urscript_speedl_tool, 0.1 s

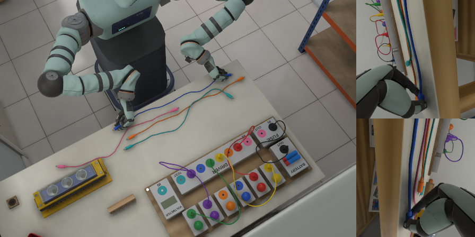R -252 1330 530, -62 61 -49, 58 -6 -82, 2, tips 12 28 104, 13 48 105, 5 37 55. L 183 1331 759, 77 62 14, -23 6 97, 1, tips 12 -30 104, 13 -50 105, 5 -37 56. Base. Camera 2180, -1 92 39, 100 1 0

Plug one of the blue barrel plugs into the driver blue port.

speedl(in_tool([-0.038, 0.005, -0.048, -0.01, 0.15, 0.03]), a=5) # right
rq_move(255) # right
set_thumb([0.002, -0.016, 0.005]) # right
set_index([0.000, 0.010, 0.005]) # right
set_middle([0.000, 0.000, 0.000]) # right
speedl(in_tool([-0.037, -0.010, -0.047, -0.03, 0.15, -0.04]), a=5) # left
rq_move(255) # left
set_thumb([-0.004, 0.011, 0.009]) # left
set_index([-0.001, -0.015, 0.006]) # left
set_middle([0.000, 0.000, 0.000]) # left
set_base([0.000, 0.000, 0.00])
